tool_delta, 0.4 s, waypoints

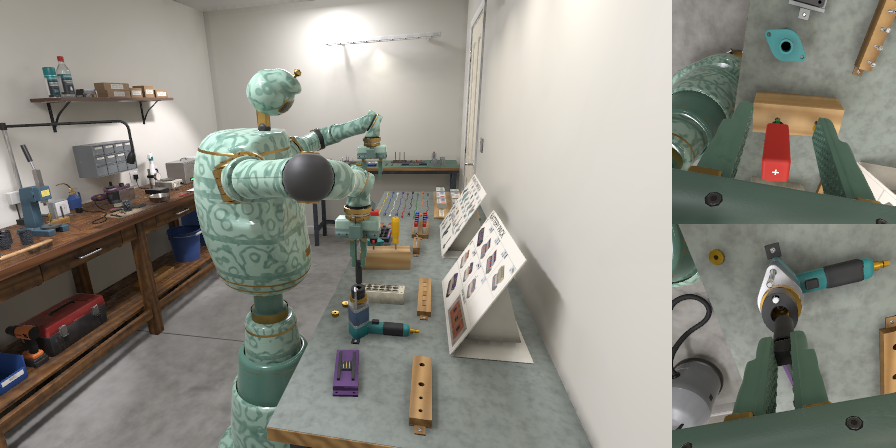R 44 403 964, 0 100 -1, 97 0 -23, 12. L 134 286 1548, 1 100 0, 98 -1 -22, 48. Base. Camera 613, -1 29 96, 100 4 0

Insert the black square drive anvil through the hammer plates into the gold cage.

R502498504500500499488 L499499499499500500500 B500500500
